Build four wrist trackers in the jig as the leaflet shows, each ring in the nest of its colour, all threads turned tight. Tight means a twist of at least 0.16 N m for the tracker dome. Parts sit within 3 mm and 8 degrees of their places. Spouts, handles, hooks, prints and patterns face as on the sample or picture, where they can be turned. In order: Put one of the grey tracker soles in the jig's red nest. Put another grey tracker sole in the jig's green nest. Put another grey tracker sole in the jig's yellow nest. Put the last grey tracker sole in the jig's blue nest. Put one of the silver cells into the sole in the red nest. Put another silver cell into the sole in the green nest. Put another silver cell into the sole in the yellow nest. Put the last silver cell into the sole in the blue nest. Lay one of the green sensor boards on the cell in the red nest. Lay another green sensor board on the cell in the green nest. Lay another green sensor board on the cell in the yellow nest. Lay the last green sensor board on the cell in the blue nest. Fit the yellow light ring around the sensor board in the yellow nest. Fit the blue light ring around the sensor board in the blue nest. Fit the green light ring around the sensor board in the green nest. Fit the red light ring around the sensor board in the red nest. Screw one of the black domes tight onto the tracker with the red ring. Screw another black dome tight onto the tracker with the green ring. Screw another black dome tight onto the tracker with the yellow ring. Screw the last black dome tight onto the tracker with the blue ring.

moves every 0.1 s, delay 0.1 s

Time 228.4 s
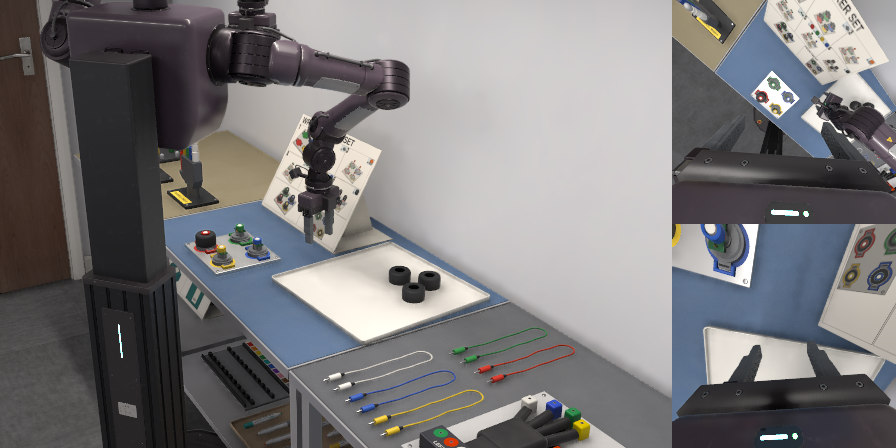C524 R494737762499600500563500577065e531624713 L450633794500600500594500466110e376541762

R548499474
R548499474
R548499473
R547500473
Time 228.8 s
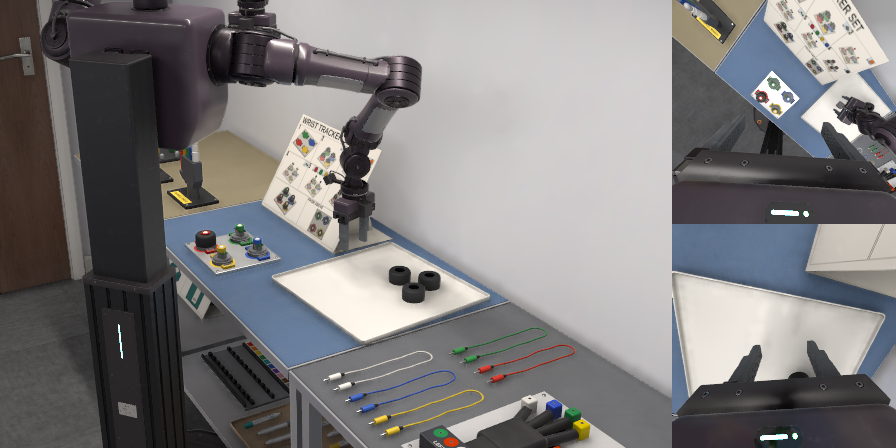C524 R516737751500600500563500577065e535619697 L450632794500600500594500466110e376541762

R546501474
R540503477
R531504482
R517503490
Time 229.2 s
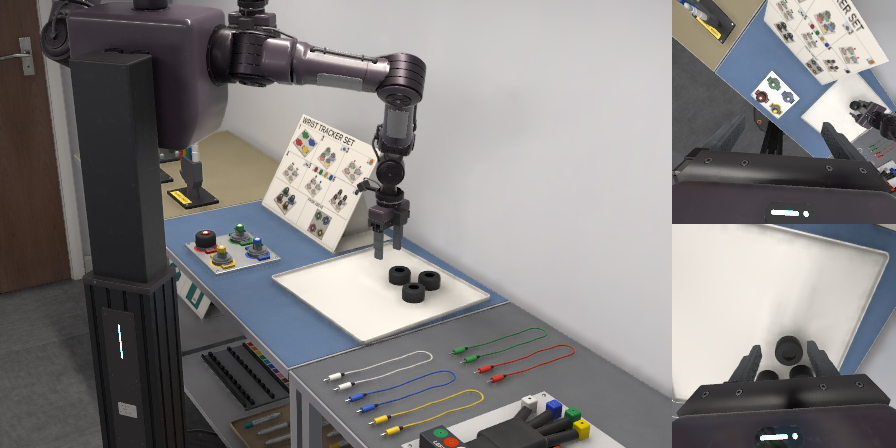C524 R538738739499600500563500577065e535615686 L450632794500600500594500466110e376541762

R505500497
hold
hold
hold
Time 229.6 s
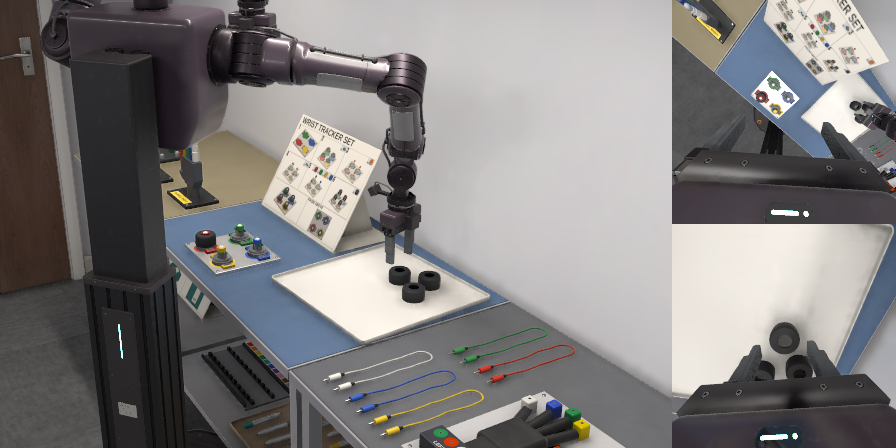C524 R541739738500600500563500577065e535615685 L450633795500600500594500466110e376541762

hold
R498499499
R497499500
hold
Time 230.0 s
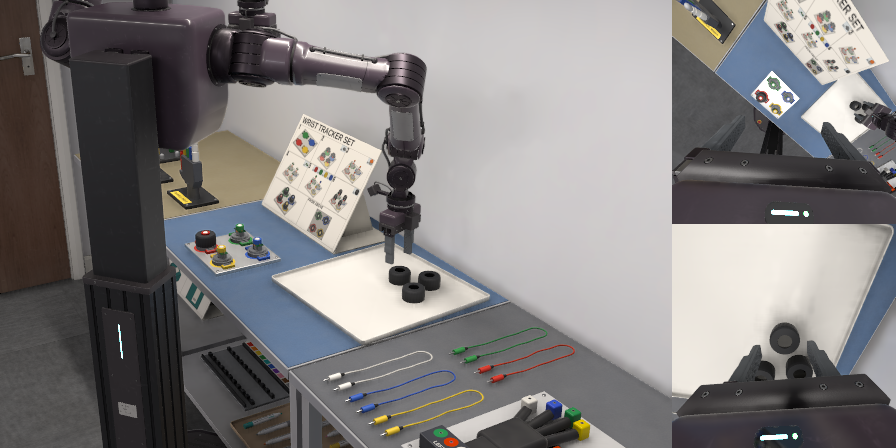C524 R541739737500600500563500577065e535615685 L450632794500600500594500466110e376541762

hold
hold
R501503498
R503506497
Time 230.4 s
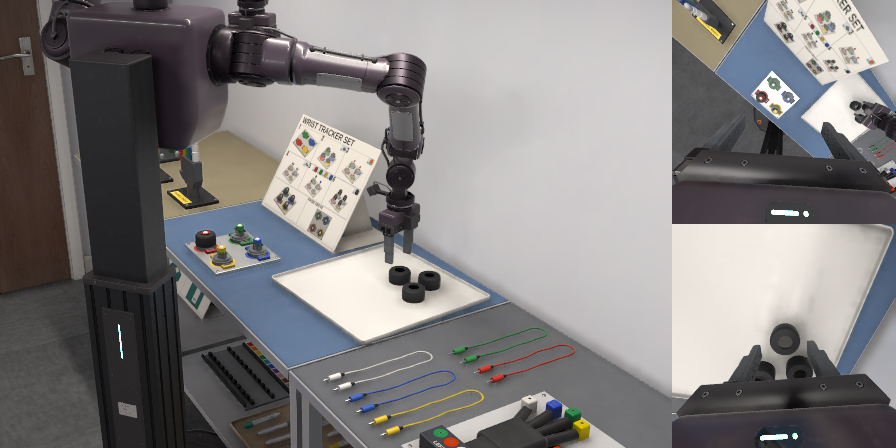C524 R541739738500600500563500577065e535615686 L450632794500600500594500466110e376541762

R502505497
hold
hold
hold
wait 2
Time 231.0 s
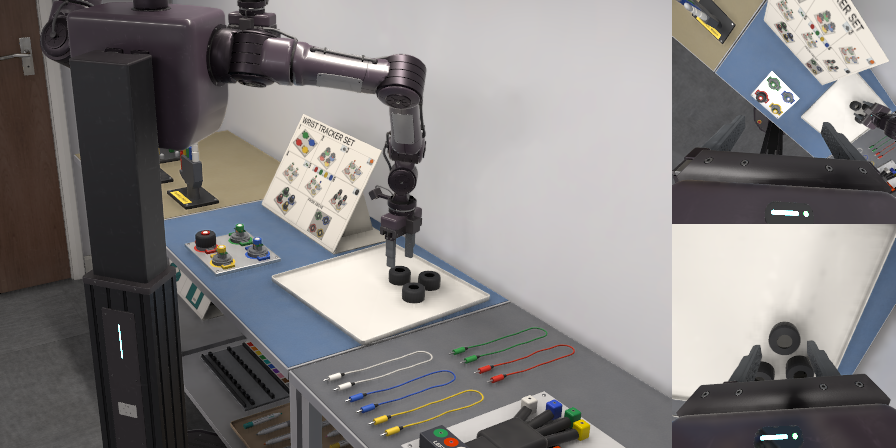C524 R542741737500600500563500577065e535616686 L450633794500600500594500466110e376541762

hold
R499500500500496500500
R499503500500491500500
R499509500500485499500
R499514499500481499500e500505514
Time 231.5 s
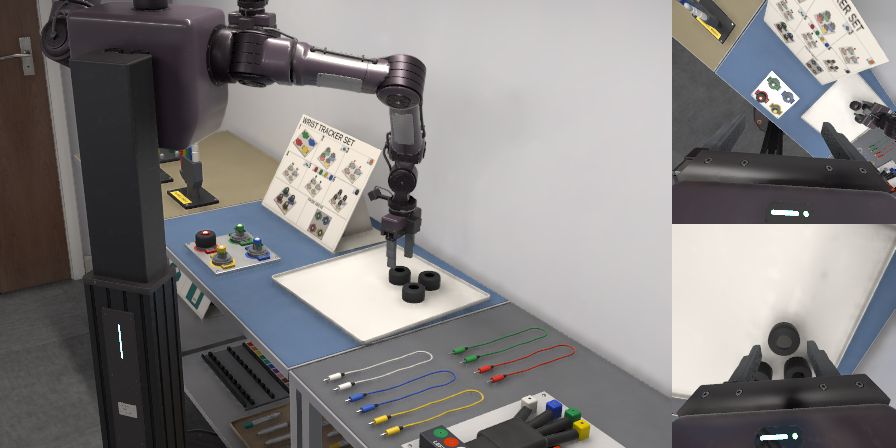C524 R542741737500600500558500581065e535616687 L450632794500600500594500466110e376541762

R499516499500487500500
R499515500
R498512499
R499506500500500499460
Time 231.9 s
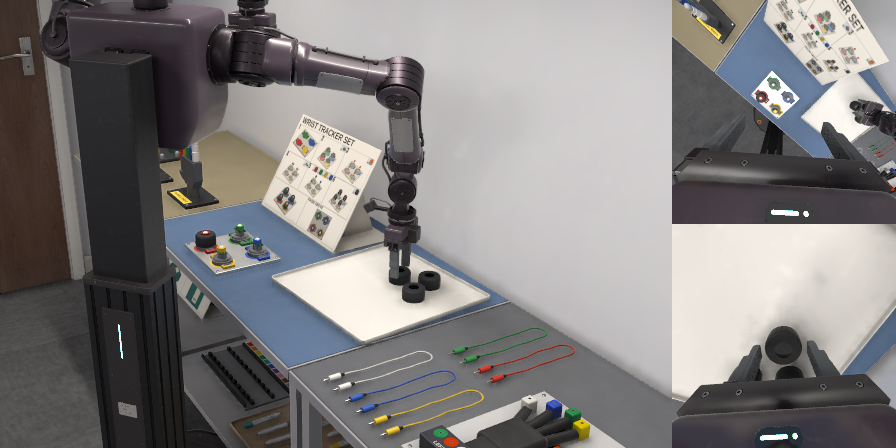C524 R542748737500600500542500591065e535619692 L450633795500600500594500466110e376541762

R499502499500500499460
R499500499500500500460
hold
hold
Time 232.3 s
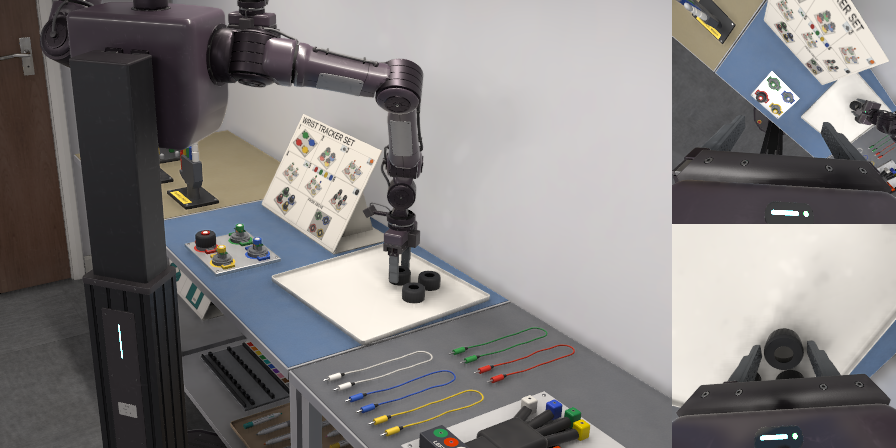C524 R542751737500600500542500591065e534620693 L450633794500600500594500466110e376541762

R499498500500500500460
R499498499500500500490
R499499499500500500490
R498499499500500500490
hold
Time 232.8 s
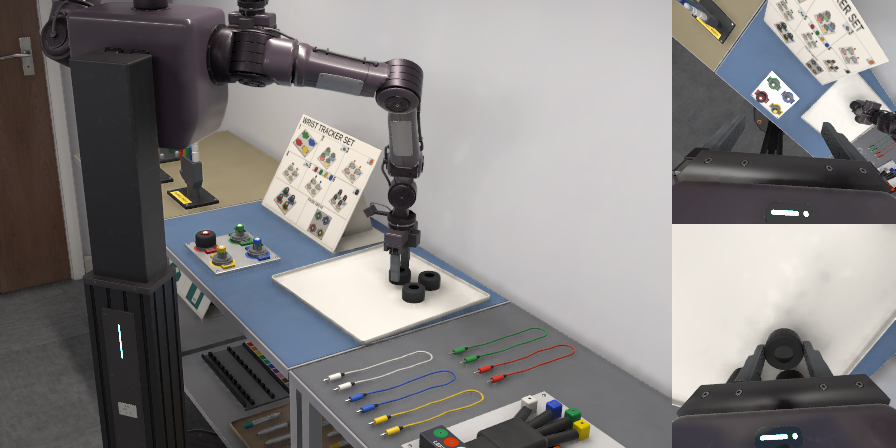C524 R542750737500600500542500591053e534620693 L450633794500600500594500466110e376541762

hold
hold
hold
R499487500
R498475501
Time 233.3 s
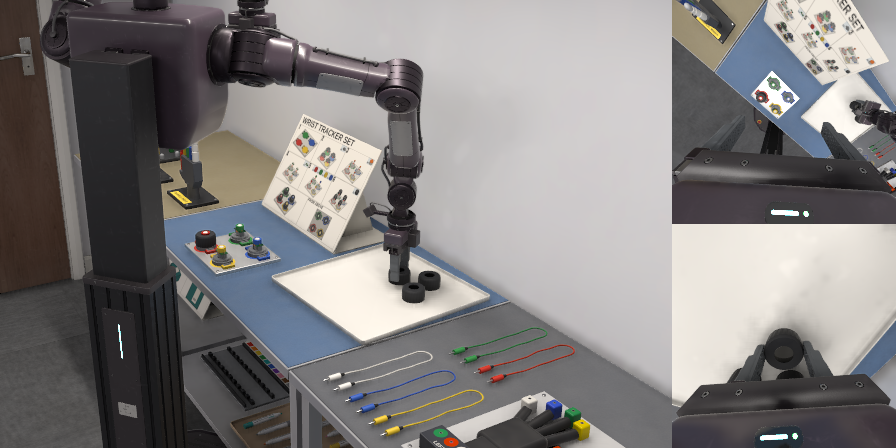C524 R542750737500600499542501591053e534620693 L450633794500600500594500466110e376541762

R489466505500497500500
R478464510500493500500
R466473518500490499500
R457486524500487500500
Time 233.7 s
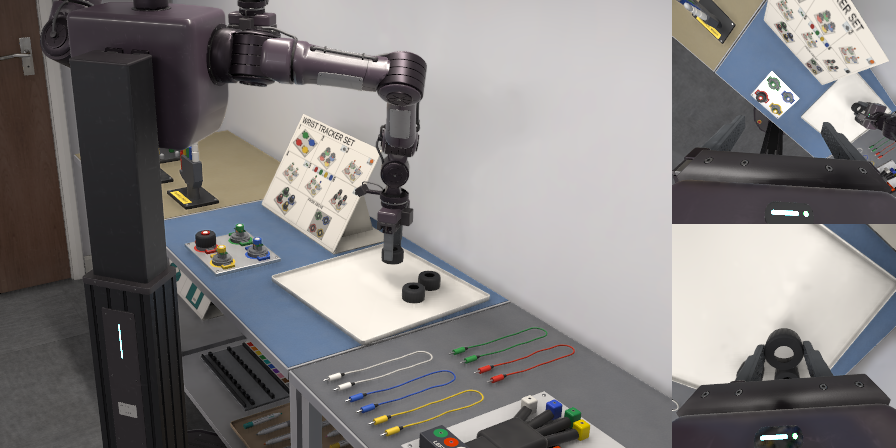C524 R536736741500600500536500593053e535615687 L450632794500600500594500466110e376541762

R453495526500485500500
R452498526500485500500e499506533
R452500525500485500500
R453499526500485500500
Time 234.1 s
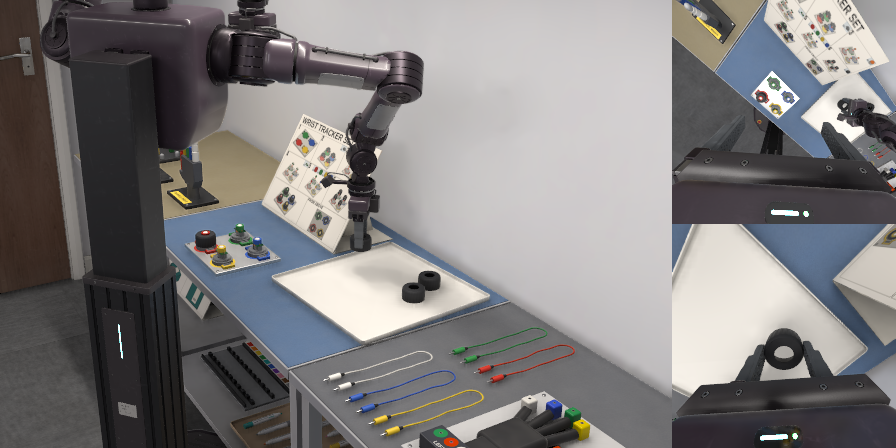C524 R515734752500600500514500599053e535616696 L450633795500600500594500467110e376541762

R452499525500486500500
R452499525500486500500
R452499525500485500500
R453499526500485500500
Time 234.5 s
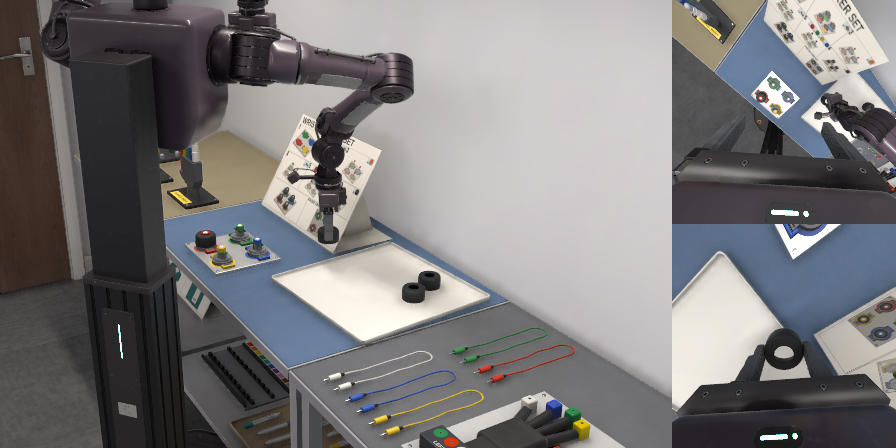C524 R495734763500600500492500600053e532620713 L450632794500600500594500466110e376541762

R453499526500485500500
R452499526500486500500
R452499525500486500500
R453499525501485500500
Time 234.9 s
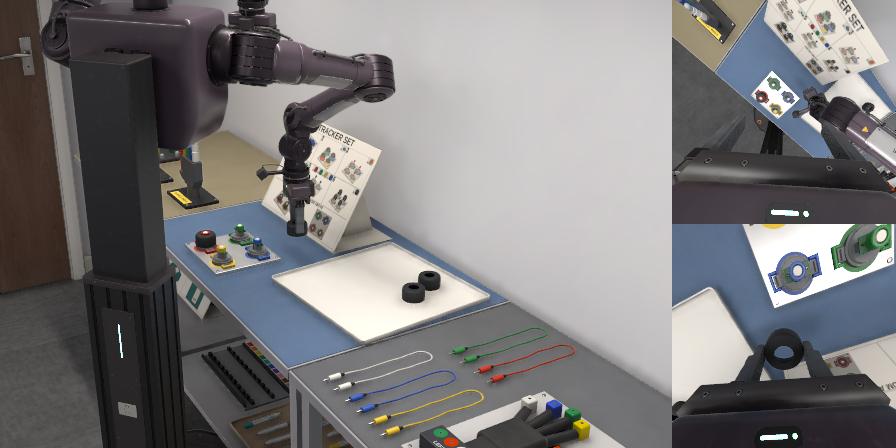C524 R474734775500600500470500595053e522625731 L450633795500600500594500466110e376541762

R453499526501485500500
R453499526500485500500
R453499525500485500500
R454499525501486500500
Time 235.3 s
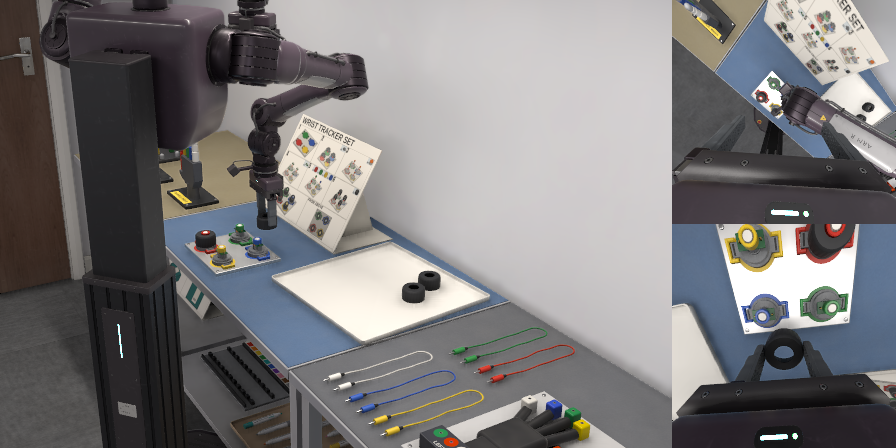C524 R454734787500600500449500586053e508628747 L450632794500600500594500466110e376541762

R460500521501488500500
R468501516500490500500
R480503510500494500500
R489503505500497500500
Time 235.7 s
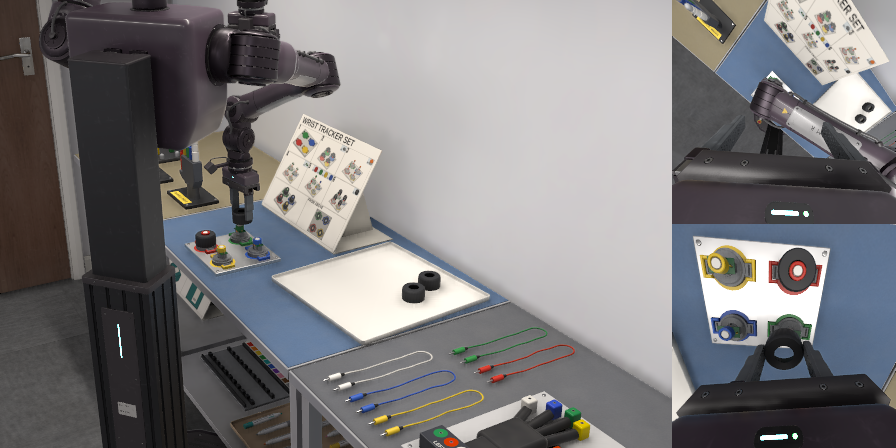C524 R438735796500600500435500576053e491629757 L450632795500600500594500466110e376541762

R496502502
hold
hold
hold
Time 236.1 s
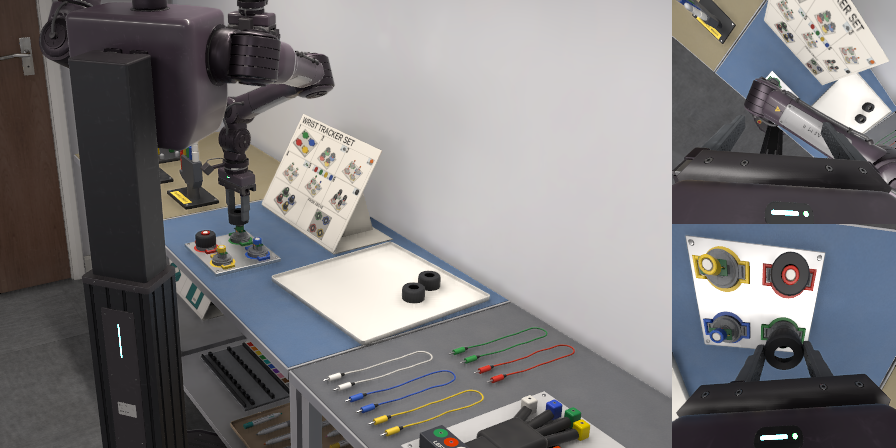C524 R436736797500600500434500575053e488630759 L450632795500600500594500466110e376541762

hold
hold
R500499498
R501500498
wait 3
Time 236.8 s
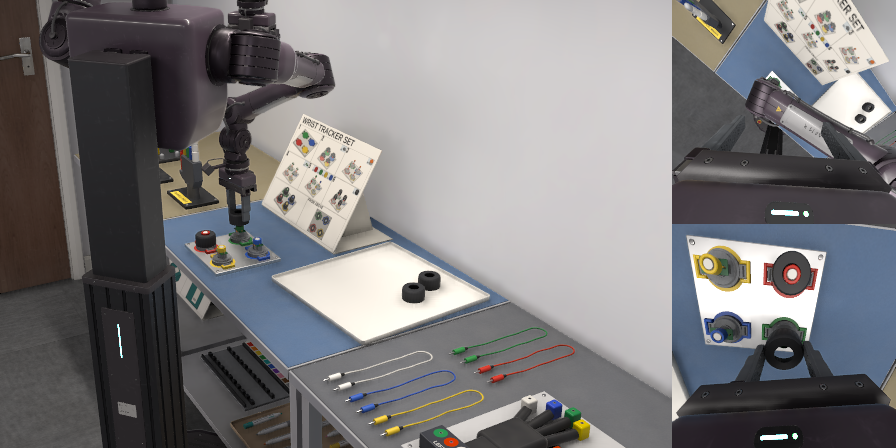C524 R437736796500600500434500575053e488630758 L450632795500600500594500466110e376541762

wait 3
R499504500
R500509500
R500515499e492503502
R499518499e489503503
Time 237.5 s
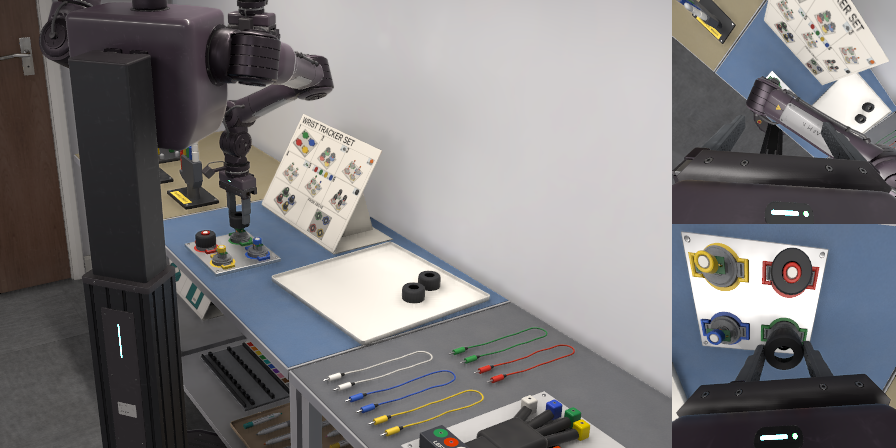C524 R437740796500600500434500575053e486631759 L450632795500600500594500466110e376541762

R499514500e491502502
R500509499e494502501
R500506499e496501501
R499505499500501500500e495502501
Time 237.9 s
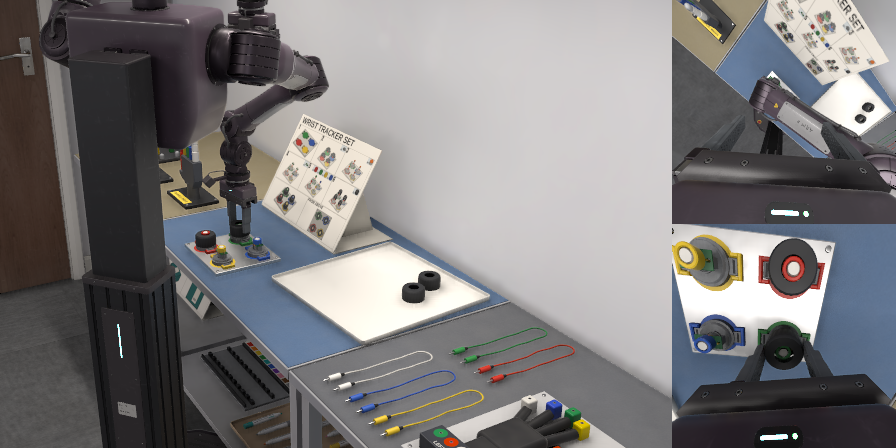C524 R437745797500600500434500575053e484632759 L450632795500600500594500466110e376541762

R500502499500511500500
R500501499501523500500
R500501499500537500500
R499501499500548500500
